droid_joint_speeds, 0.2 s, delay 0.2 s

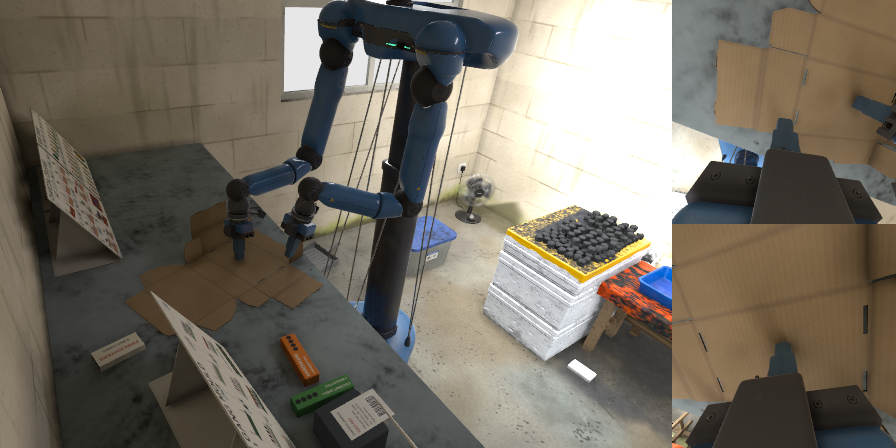R joints -11 11 80 11 -82 -4, 521 -89 857, 12 21 -97, 27 -95 -17, 0. L joints -23 -5 112 -1 -93 40, 425 70 932, 24 -8 -97, 26 -95 15, 0. Torso joints 785. Base. Camera 1040 1020 1739, -55 -66 -52, -79 60 8

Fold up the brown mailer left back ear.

[0.00, 0.00, 0.00, 0.00, 0.00, 0.00, 1.00, 0.39, 0.50, -1.00, -0.12, 0.42, -0.41, 1.00, 0.000, 0.000, 0.000, 0.00]
